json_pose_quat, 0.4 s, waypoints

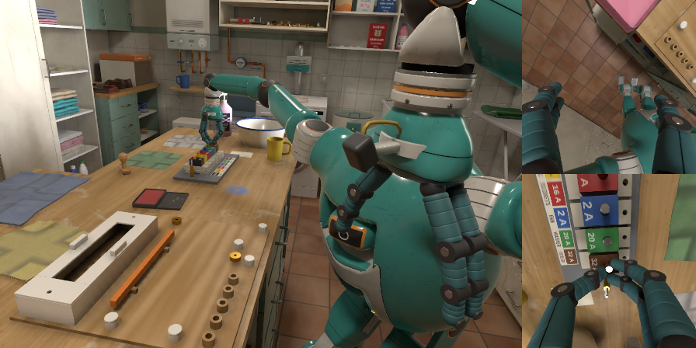R 162 -825 85, 3 0 -100, 79 -62 2, 0, tips 0 -10 145, 12 10 147, -12 4 145. L 369 295 292, 0 0 -100, 0 -100 0, 126, tips 0 75 145, 12 -74 147, -12 -74 147. Base. Camera 626 487 485, -44 -82 -36, -89 46 5
{"right": {"position": [0.162, -0.825, 0.085], "rotation": [0.005, 0.899, 0.438, 0.013], "gripper": 0.000, "thumb": [0.000, -0.010, 0.145], "index": [0.012, 0.010, 0.147], "middle": [-0.012, 0.004, 0.145]}, "left": {"position": [0.369, 0.295, 0.292], "rotation": [0.001, 1.000, 0.001, 0.001], "gripper": 0.126, "thumb": [0.000, 0.075, 0.145], "index": [0.012, -0.074, 0.147], "middle": [-0.012, -0.074, 0.147]}, "base": [0.000, 0.000, 0.000]}

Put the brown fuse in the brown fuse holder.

{"right": {"gripper": 0.012, "thumb": [0.000, -0.017, 0.145], "index": [0.012, 0.017, 0.147], "middle": [-0.012, 0.012, 0.145]}}
